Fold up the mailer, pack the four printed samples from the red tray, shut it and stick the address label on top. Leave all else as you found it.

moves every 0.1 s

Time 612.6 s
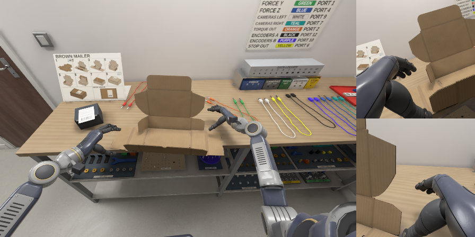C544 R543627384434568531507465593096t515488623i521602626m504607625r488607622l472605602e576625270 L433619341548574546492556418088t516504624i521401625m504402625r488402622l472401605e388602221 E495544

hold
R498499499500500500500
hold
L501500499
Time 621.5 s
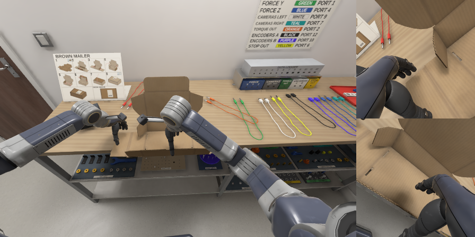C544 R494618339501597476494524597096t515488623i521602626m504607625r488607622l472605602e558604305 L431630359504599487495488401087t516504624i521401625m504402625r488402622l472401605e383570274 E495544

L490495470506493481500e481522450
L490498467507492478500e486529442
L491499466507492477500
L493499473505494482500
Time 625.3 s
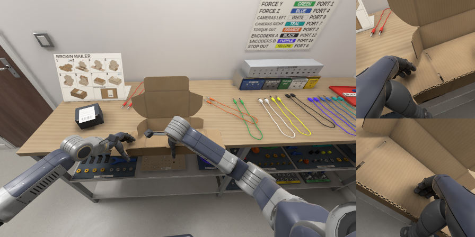C544 R495638346500599484495516599075t515500624i520590626m504591625r488593622l472594607e563612298 L444636344542591502505500400092t515506624i521399625m504400625r488399622l472399604e381592250 E495544

Ri501504500 L501500501
Rt500502501m500502501
Rt500502500i501506500
Ri501506499m500503501 L500500501
Ri501507499
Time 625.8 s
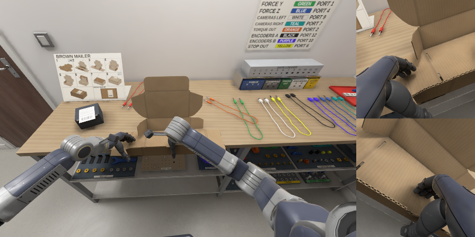C544 R495638346500599485495515599073t515502625i521589626m504591625r488593622l472594607e563613297 L444636344542591502505500400092t515506624i521399625m504400625r488399622l472399604e382592251 E495544

hold
Ri501507499m500504501
hold
R501507498497500500500 L501500501
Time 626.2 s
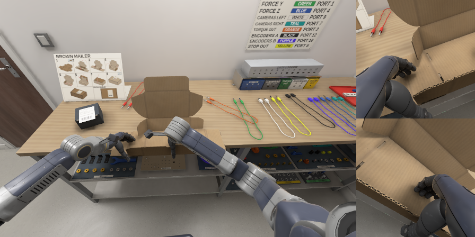C544 R495638346500599485495515599075t515502625i521593625m504591625r488593622l472594607e563613297 L444636344542591502505500400092t515506624i521399625m504400625r488399622l472399604e382592250 E495544

R501508498499500500500t500499500 L501499509
R501509497501500500500m499505501 L502499518
R501508497501500500500t500499499 L503499521
Ri500502500 L505499521
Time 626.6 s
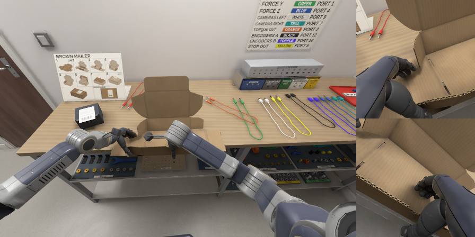C544 R495638346500599490495510599077t515502624i522597625m504590625r488593622l472594607e564614296 L445636351542591502505500400092t515507624i521399625m504400625r488399622l472399604e383591256 E495544

Ri500500501m500506502 L507498519e505496520
Ri500498501m500507502 L511498517t501500500e506496520
Rt500500501 L515498515e507498519
Ri500497500m500508501 L517498511
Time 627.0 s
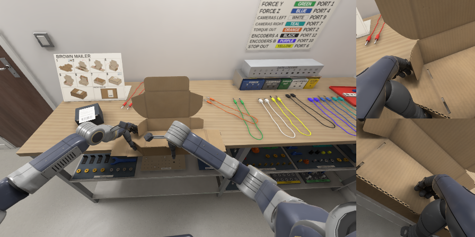C544 R495639346500599490496510599077t515501624i522596625m504590625r488593622l472594607e564614295 L450636359542591502504500400093t514507624i521399625m504400625r488399622l472399604e386590265 E495544

Ri499496500 L513498506
Ri499496500m500509501
Ri499496500 Lt503499500
Rm501510501
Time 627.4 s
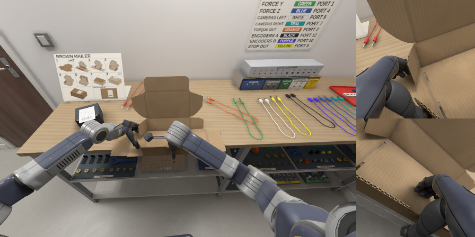C544 R495639346500599490496510599076t515501625i521593625m504591625r488593622l472594607e564614295 L452635360542591502505500400092t513507624i521399625m504400625r488399622l472399604e387590268 E495544

Ri500497500 L502500500
Rm501510501 L509500499t504500500
Rt500500499 L518499498i500501500
R501507499496500500500m500511501 L523500498t504500501
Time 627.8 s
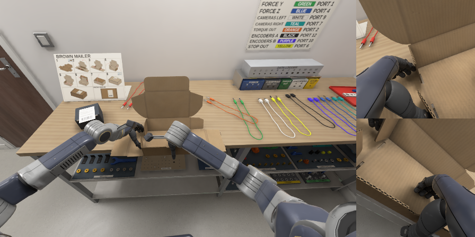C544 R495639346500599490496510599075t515501624i521591625m504591625r488593622l472594607e564614296 L456635359542591502505500400090t514506624i520400625m504400625r488399622l472399604e388591269 E495544

R501506500494499500500 L524501498
R502506501493499500500i500500501 L523501496e507503509
R502506501494500500500 L522501496500500500500t504502500i502500501e506502508
R501506500495500500500t500501501i500501501m501512502 L516502496
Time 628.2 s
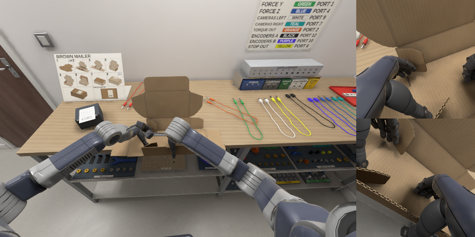C544 R495638346500599485495515599075t515501624i521590626m504591625r488593622l472594607e563613297 L465635358542591502505500400090t516506625i521400626m504400625r488399622l472399604e391592273 E495544

R501507500 L511502495
Ri501502500m500512501 Lt501503499i501499500
Ri501503499 L502501499t499497500i500501500m500501500
Ri501504499 Lt498492502i499504501m500503501
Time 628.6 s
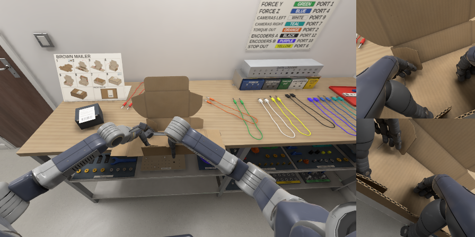C544 R495638347500599485495515599075t515501625i521591626m504591626r488593622l472594607e563613297 L467636357542591502505500400088t517504625i521401626m504400625r488399622l472399604e391593273 E495544

Rm500513500 Lt498491502i499505501
Ri500501500m500514500 Lt499496501i500502500m500501500
Ri499499500 Lt500501500
L501500499
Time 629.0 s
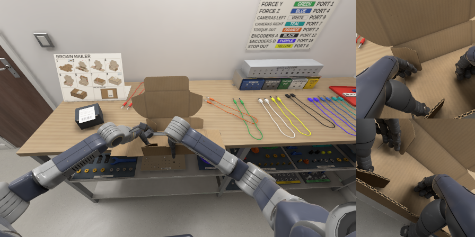C544 R495638347500599485495515599076t515501625i521593625m504591625r488593622l472594607e563613297 L467636357542591502505500400079t515498627i521405627m504402625r488399622l472399604e391593273 E495544

Rm500515500 Lt500503499m500499500
Lt500504499i500498499
hold
Lt500504499m500499500
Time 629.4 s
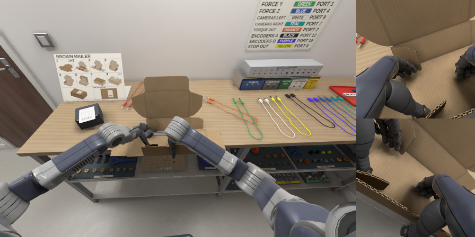C544 R495638347500599485495515599075t515501625i521593625m504591625r488593622l472594607e563613297 L467636357542591502505500400082t515500626i521404626m504402625r488399622l472399604e391593273 E495544

Rm500516500 Lt500504499i500497500
Ri500498500 Lt500504499
Lt500504499m500499500
Rt499500500 Lt500504499
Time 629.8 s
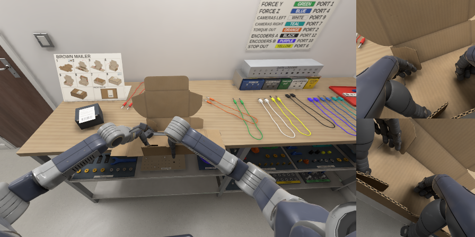C544 R495638346500599485495515599075t515501625i521591625m504591625r488593622l472594607e563613297 L467636357542591502505500400086t515502625i521402626m504401625r488399622l472399604e391594273 E495544

Rt499493499i500507500m501524498r500507500l500505498 L495499502t501500500i500501500m500502500r500502500l500502501
Rt500484498i500514499m501533496r500513500l500508496 L480498505t500493501i500504500m500504500
Rt500484497i500514499m501536495l500508496 L466496506t500487502i500507501m500506500
Rt501492498m500531494r500507500l500506496 L462496502501500500500m500504500e485490482
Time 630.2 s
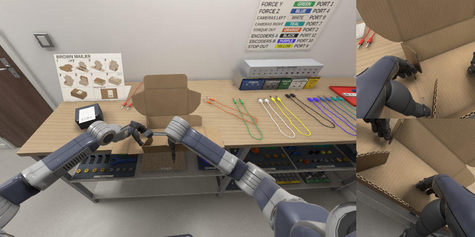C544 R495638347500599486495514599096t515486622i521606624m505612624r488605622l472602604e563613298 L457635359542591502505500400072t515494627i521407627m504405625r488401622l472401605e389592270 E495544

Rt501500500 L465495498504501500500t500508498i500496499m500497500e485493477
Rt500502501m500510497 L470492493508502500500m500496500e487500470
R503500497i500501500m500502500 L477488488513504499500t500512498e489505463
R504483493m500496502 L482484485518505499500e492507457
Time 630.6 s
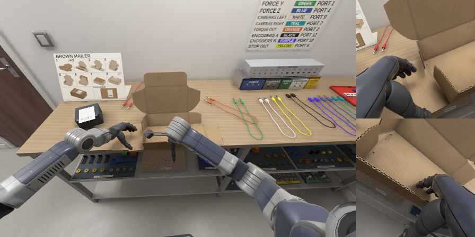C544 R496637345501599484495516599096t515487623i521606624m505627620r488607622l473601604e563613297 L444630355543589515501516401087t515504625i521402626m504402625r488401622l472401605e383591256 E495544

R505467492m499488504 L485482482520506499500
R507459492500500501500m499484505 L487481480521506498500
R512463494502500503500m500485503e507490508 L488482481520506498500
R521472500504500507500e518498498 L488485484518505499500e504508466
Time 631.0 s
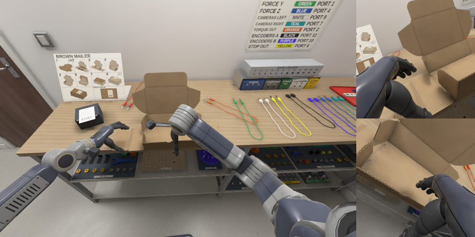C544 R499622343497599486495514599096t515488623i521606624m504609625r488607622l473601604e564608301 L438622348547580537493545411088t515505625i521402625m504402625r488401622l472401605e381592236 E495544

R529480506506501509500 L488487487516504500500e523535466
R539484510508501513500 L494490491512504500500e527538477
R549486514511501517500 L499495496
R553491520513502518500 L501499499501501500500
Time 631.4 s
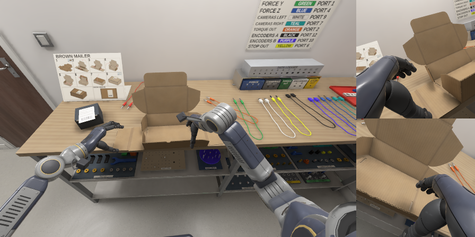C544 R514615348479598498495501600096t515488623i521606624m504607625r488607622l473601604e577615289 L435619345549574546490557418088t515505625i521402625m504402625r488401622l472401605e388603226 E495544

R549496524513502518500
R543502529513501517500
R538509534512501517500
R534516539512502516500
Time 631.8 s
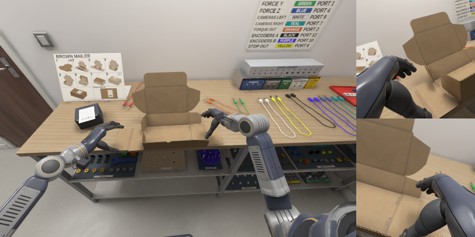C544 R534616364451585518500479598096t515488623i521606624m504607625r488607622l473601604e579624270 L435619345549574546490557418088t515505625i521402625m504402625r488401622l472401605e388603226 E495544

R530521543511502515500e499504489
R527524545511502514500e503499500
R526524545511502514500
R518517531508502510500
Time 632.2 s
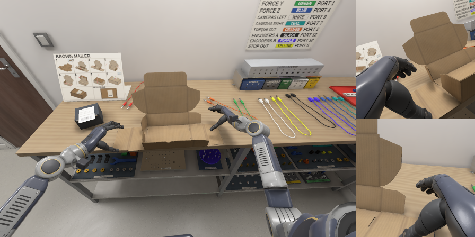C544 R544624382437571530507466594096t515488623i521606624m504607625r488607622l473601604e579624269 L435619345549574546490557418088t515505625i521402625m504402625r488401622l472401605e388603226 E495544

R507507512
R500501501501500501500
hold
hold
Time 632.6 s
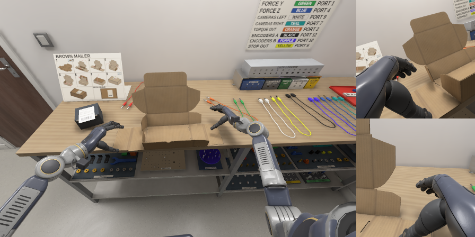C544 R546626386434568533509464593096t515488623i521606624m504607625r488607622l473601604e579624270 L435619345549574546490557418088t515505625i521402625m504402625r488401622l472401605e388603226 E495544

hold
hold
R499499500
R499499500 L500499498
hold
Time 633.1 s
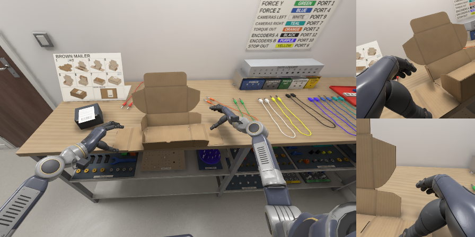C544 R546626386434568533509464593096t515488623i521606624m504607625r488607622l473601604e579624270 L435619345549574546490557418088t515505625i521402625m504402625r488401622l472401605e388603226 E495544

hold
hold
R498497498496500495500 L500500506494498504500
R496495497493499489500 L500500513489496507500e467452531
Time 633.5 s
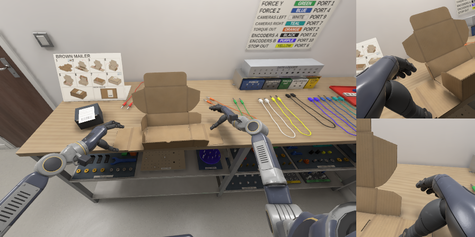C544 R545626386438572530507467594096t515488623i521606624m504607625r488607622l473601604e580623271 L435619347545579542489551415088t515505625i521402625m504402625r488401622l472401605e384598229 E495544

R496494498491498486500 L501498517488495508500e478463536
R496494498490498484500 L501499520486494510500e491479542
R495492496488498481500 L500499524483492512500e497482551
R494491496487498480500 L499498526481491513500
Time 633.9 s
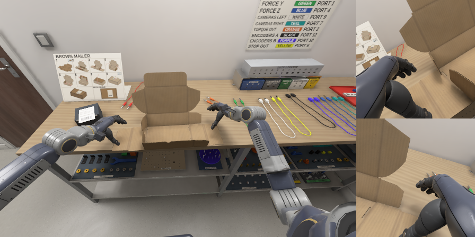C544 R544624384459590515497483598096t515488623i521606624m504607625r488607622l473601604e585616280 L434620356528593525492528404088t515505625i521402625m504402625r488401622l472401605e378585247 E495544

R494492497487498480500 L499498527481491513500
R494493497487498479500 L499499527482492513500
R494493496487498479500 L499500526482492514500
R494495496488498480500 L500501525482492513500
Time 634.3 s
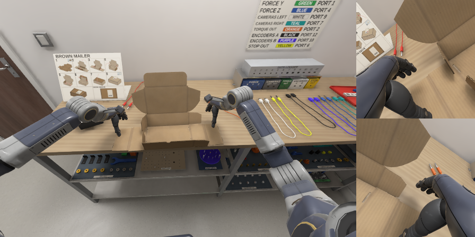C544 R542622382489599495493504600096t515488623i521606624m504607625r488607622l473601604e587604294 L433620367507600499502499400088t515505625i521402625m504402625r488401622l472401605e383572273 E495544

R495498497489498482500 L501503523483493512500
R496509500492499488500 L501513517489495508500e527489536
R498522502496499494500 L500525511495498505500e517502518
R499528501 L499529505e509511507
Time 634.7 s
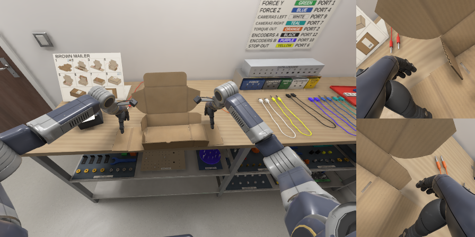C544 R541628382504599485492516598096t515488623i521606624m504607625r488607622l473601604e583597302 L432628374498599484508484402088t515505625i521402625m504402625r488401622l472401605e394567288 E495544

R499527500500500499500 L500527500
R500523498e499506496 L500523498
R500520497 L500521497
R501514493 L501513494
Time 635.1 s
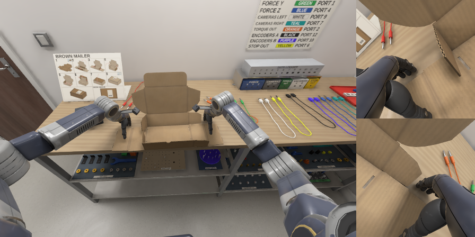C544 R541638381505599485493516598096t515488623i521606624m504607625r488607622l473601604e582601299 L432638373497599484508484402088t515505625i521402625m504402625r488401622l472401605e395572288 E495544

R501507488 L501506490
R502502484500501500500m500499501 L501502487500501500500
R502501482 L502502486
R502501483499501500500m499496502 L502502486
